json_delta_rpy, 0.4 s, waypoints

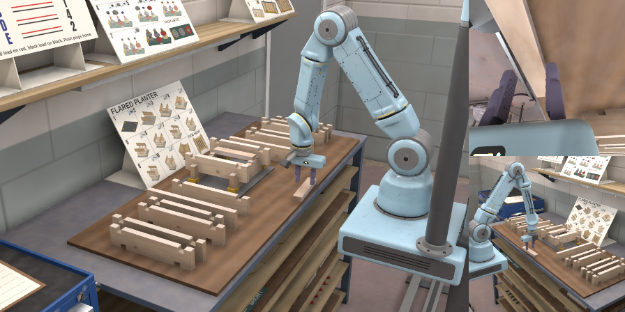R 399 -37 55, 0 0 -100, 100 6 0, 38. Base. Camera -176 1446 795, 45 -81 -39, -88 -48 0

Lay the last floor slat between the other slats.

{"arm": {"position": {"x": -4.7, "y": 0.2, "z": -18.6}, "rotation": {"roll": 0.1, "pitch": 0.1, "yaw": -0.2}}}
